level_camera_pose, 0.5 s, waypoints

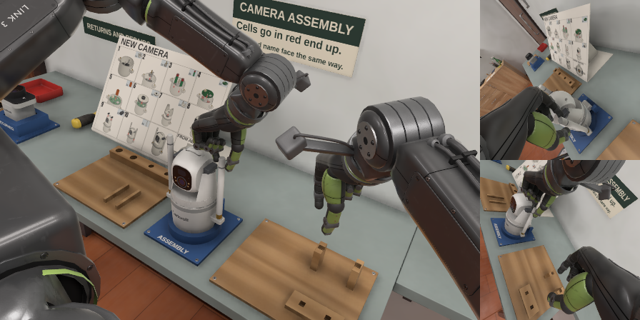R 151 371 431, 1 100 0, -3 0 100, 24, tips 15 20 125, 15 74 126, 6 44 74, -10 41 66, -21 39 59. L -4 402 601, 0 100 0, 67 0 -74, 10, tips 15 -29 124, 16 -65 125, 7 -43 74, -10 -40 66, -22 -39 59. Base. Camera 608, 4 55 83, 100 -7 0
R538593358501600500497500600024t500500500i500500500m500500500r500500500l500500500 L499601400500600500567500426010t500500500i500500500m500500500r500500500l500500500 B500500500

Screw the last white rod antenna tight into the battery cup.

L498601400500600500576500435010
